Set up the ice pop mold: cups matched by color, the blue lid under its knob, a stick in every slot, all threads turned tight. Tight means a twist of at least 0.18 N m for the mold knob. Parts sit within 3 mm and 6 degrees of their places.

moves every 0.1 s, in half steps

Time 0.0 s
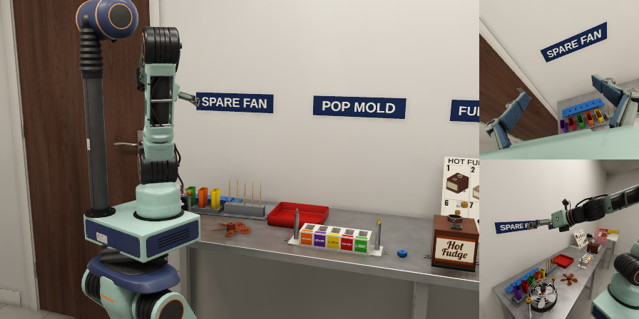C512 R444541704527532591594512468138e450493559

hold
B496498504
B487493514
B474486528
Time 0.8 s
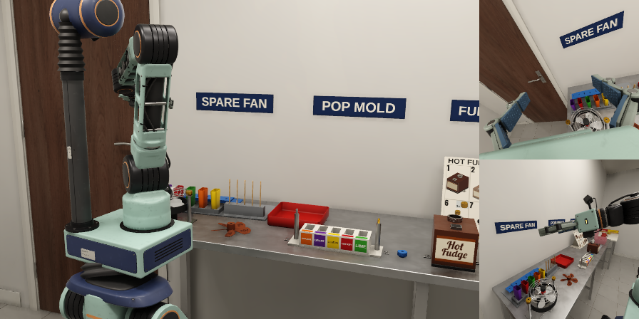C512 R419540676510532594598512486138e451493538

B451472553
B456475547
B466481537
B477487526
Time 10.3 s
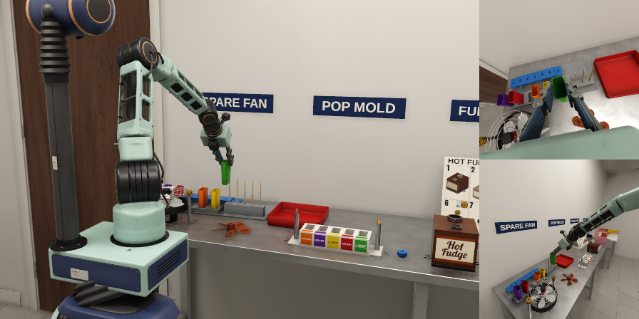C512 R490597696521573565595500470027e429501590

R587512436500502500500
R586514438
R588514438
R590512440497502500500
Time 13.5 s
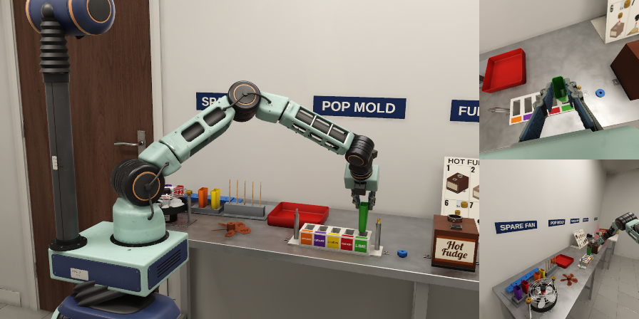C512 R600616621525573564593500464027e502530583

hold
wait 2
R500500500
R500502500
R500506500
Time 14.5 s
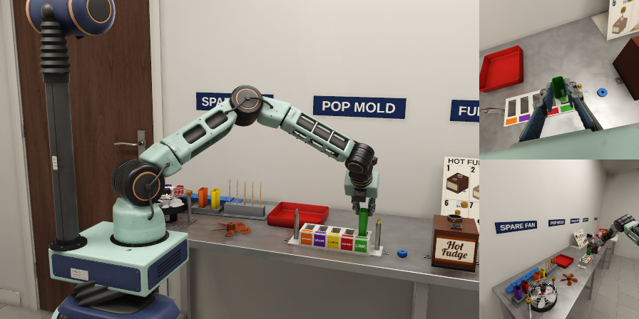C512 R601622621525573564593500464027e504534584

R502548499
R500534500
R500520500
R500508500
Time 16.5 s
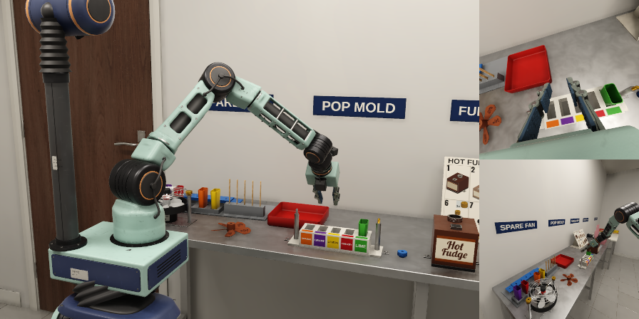C512 R572617641524573564593500465039e484518591

R415490560
R413490561e435470513
R414490562
R414492562
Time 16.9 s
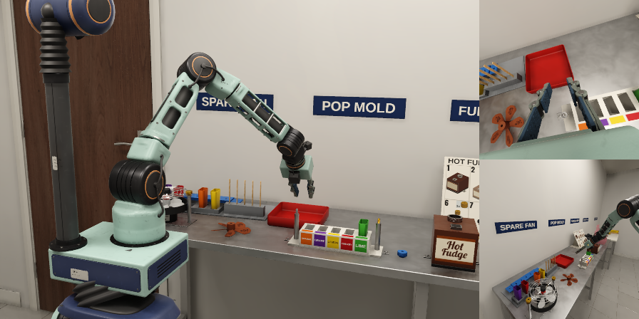C512 R553615654524573564593500465039e470511593

R415492560500498500503
R413492561
R414492562
R415492560
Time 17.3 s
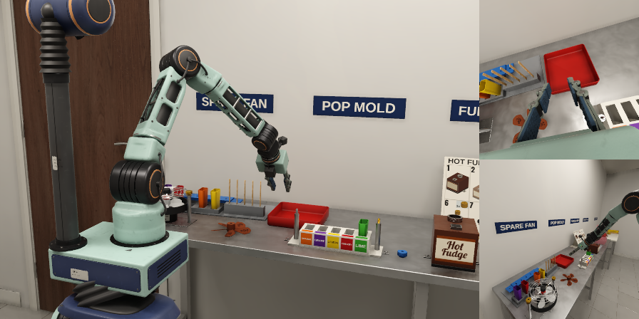C512 R534613668524573564594500465042e458506593

R413492561
R413494561
R414494562
R416494561500498500500
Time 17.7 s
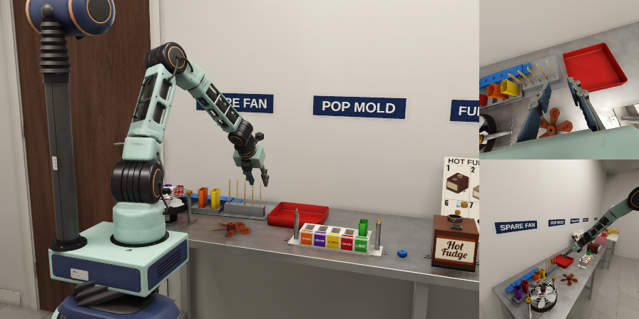C512 R515612681524573564594500465042e449503593

R414492562500496500500e460500509
R413494561
R414496558500498500500
R412496559
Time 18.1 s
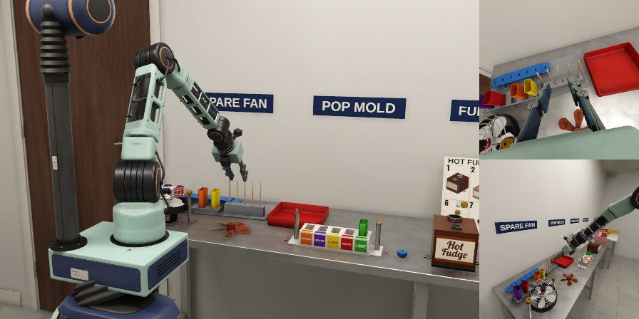C512 R496611695523573564594500467042e440504594

R412498559500498500500
R412500556
R411502555501498502500
R408506554
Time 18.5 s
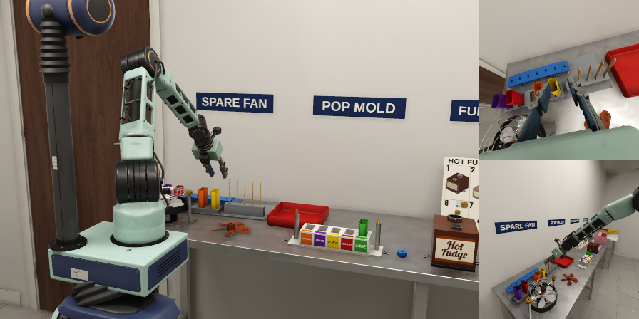C512 R477611707522573565595500468042e430507598

R407512553
R408516550
R408520547
R404526545500498500500
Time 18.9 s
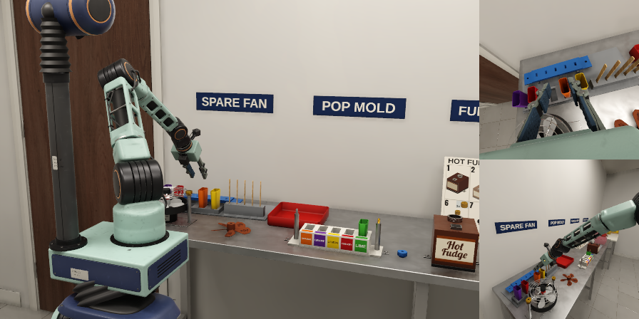C512 R456615718521573565595500469042e412516604

R408530540
R414532535
R425532530
R448526521
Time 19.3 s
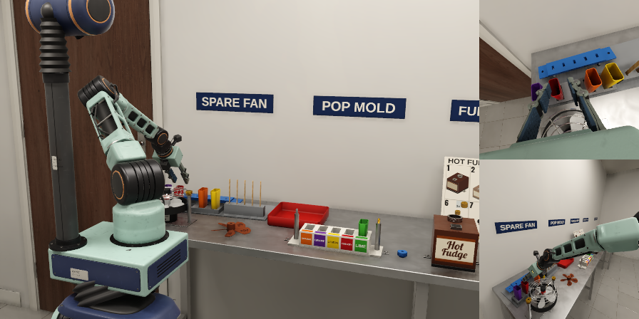C512 R438622725521573565595500469042e396528607

R471516511503498500500
R486506505
R498500501
hold
hold
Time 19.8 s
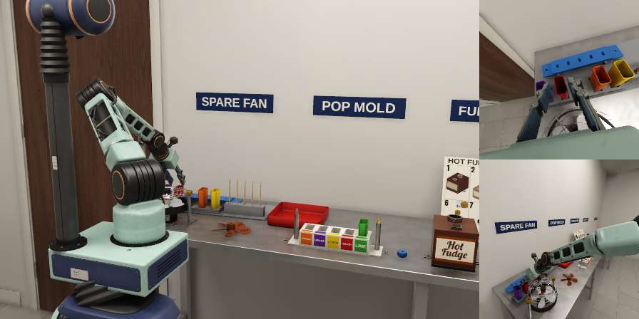C512 R436623726521573566595500470042e394530607

R507514512
R509528523
R507538520
R501534509
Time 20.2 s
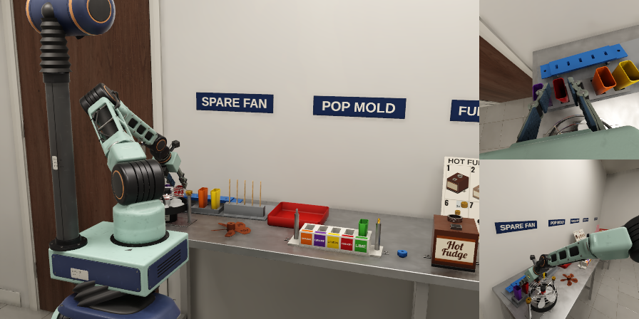C512 R437629729521573565595500470042e396535611

R498518501
hold
R500500500
hold
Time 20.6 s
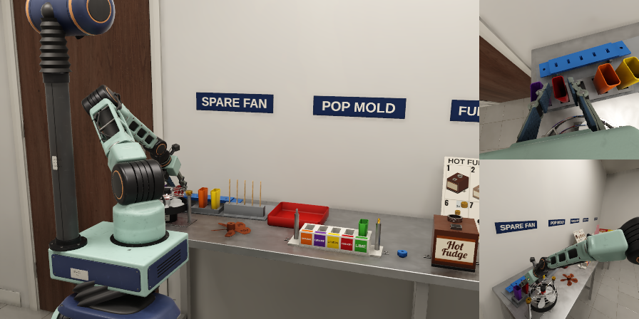C512 R437631730520573566595500470042e396535612

R500500500498500501482
hold
hold
hold
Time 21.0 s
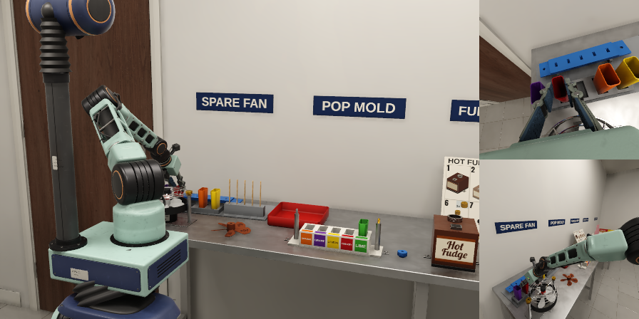C512 R437631730520573565595500470027e396536612

hold
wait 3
R500478500
R504452499
R516426491
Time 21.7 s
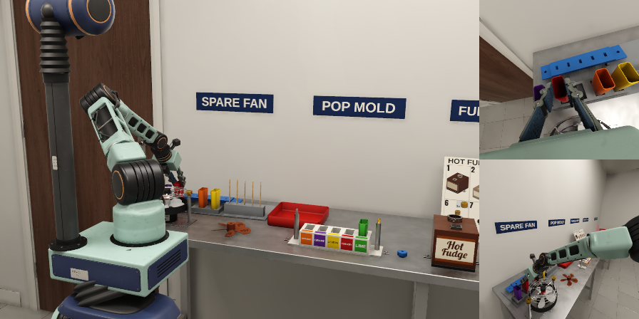C512 R437626730520573565595500470027e396534611

R531412485
R552412477
R566424469
R579434462
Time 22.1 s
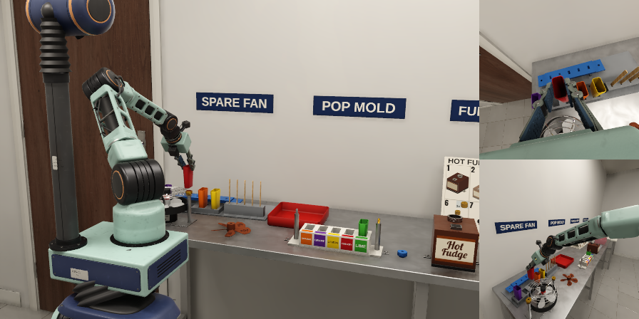C512 R450606724520573565595501470027e400522605

R582444460500502500500
R586450455
R587458454
R592462450
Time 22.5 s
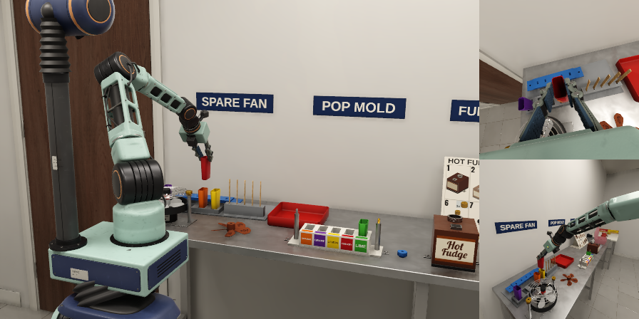C512 R466596715520573565595501469027e411511599

R590470447499502498500
R586478445
R588484441
R588492438500502500500
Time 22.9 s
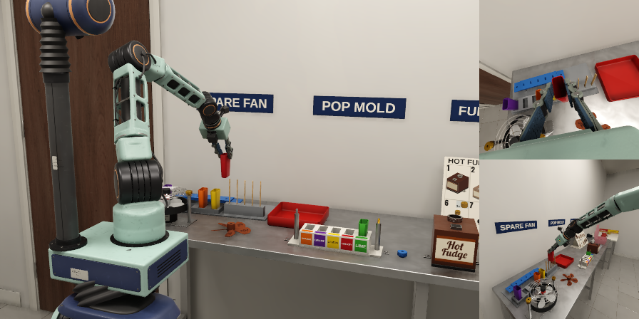C512 R489590701522573565595500468027e423503593

R586500435
R583508434
R585514433498502501500
R584516436
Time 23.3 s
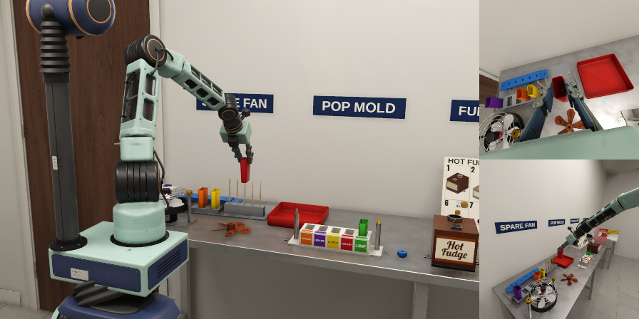C512 R507593686522573564595501467027e435499587

R584518436
R588516438500502500500
R589514442e540510511
R590514444e542516517
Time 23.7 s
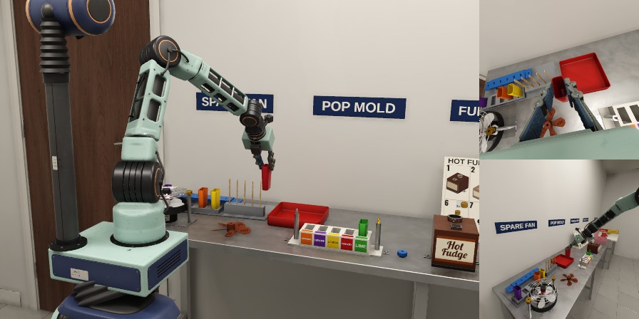C512 R527596673522573564594501467027e445500588

R595514443499502498500
R593512444
R592514443
R588516441500502500500
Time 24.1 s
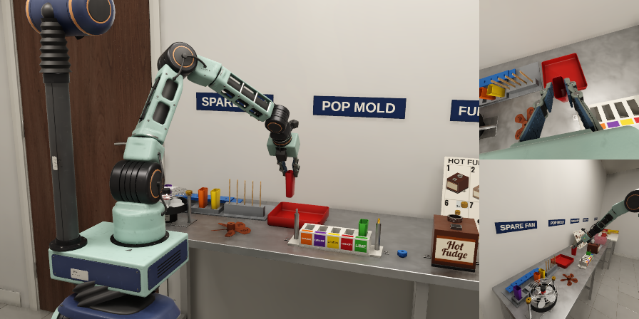C512 R547599660523573564594500466027e456504591

R588516438
R584518436
R585520433
R583522434
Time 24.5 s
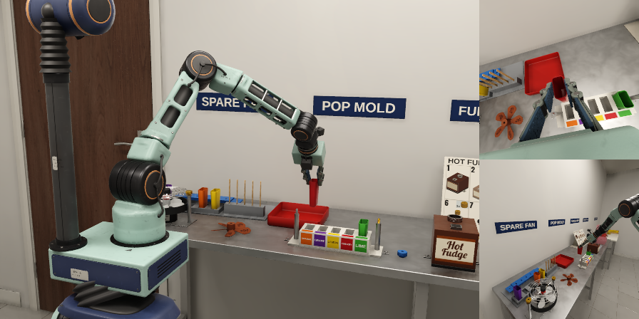C512 R566603646523573564594501466027e471510592

R584524432499502498500
R579524432e564538496
R577524432502502499500e566542492
R570524437502502499500
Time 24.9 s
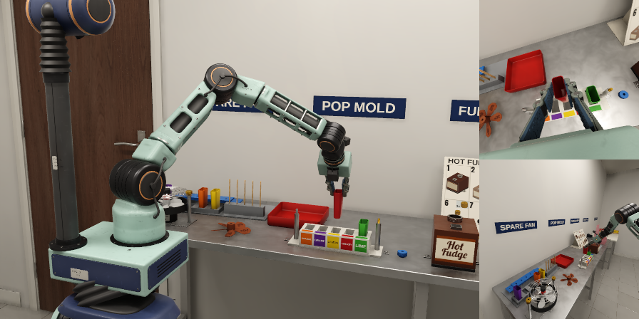C512 R584609631523573564594501465027e486519590

R560524446
R536528468500502500500
R515532487
R502520499
